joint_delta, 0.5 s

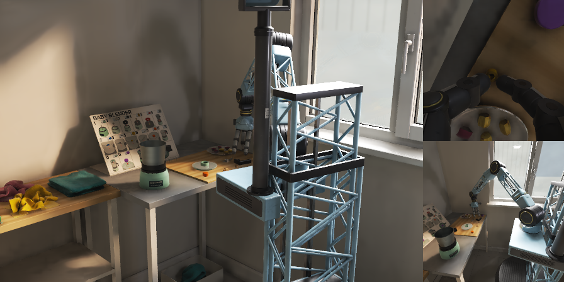R joints 33 46 14 88 -15 48 -145, 746 -297 46, 0 -1 -100, -67 74 0, 6, tips 0 -16 176, 30 125 157, 0 14 178, -30 125 157. Torso joints 441. Base. Camera -1301 1128 776, 83 -49 -27, -51 -86 0

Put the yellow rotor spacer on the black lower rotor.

R500504499503499493501497t500502500i500501500m500497500r500500500 B500500500
